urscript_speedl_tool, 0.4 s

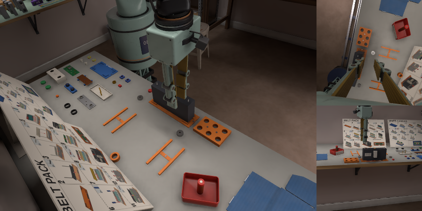R 17 445 480, 0 100 2, -61 1 -79, 40. Base. Camera 606, -7 71 70, 100 9 0

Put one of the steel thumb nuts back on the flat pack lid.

speedl(in_tool([0.042, 0.039, 0.100, 0.01, -0.01, -0.11]), a=5)
rq_move(196)
set_base([0.000, 0.000, 0.000])
